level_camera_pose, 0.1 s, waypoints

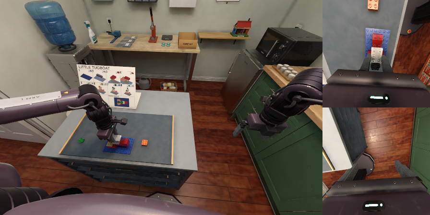R 391 463 247, 0 100 0, 99 0 -16, 110. L -248 560 291, 0 100 0, -10 0 -99, 31. Base. Camera 668, 0 75 67, 100 0 0
R598616312500600500599500484110 L438640323500600500490500401031 B500500500

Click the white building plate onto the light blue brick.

L438640323500600500490500401000
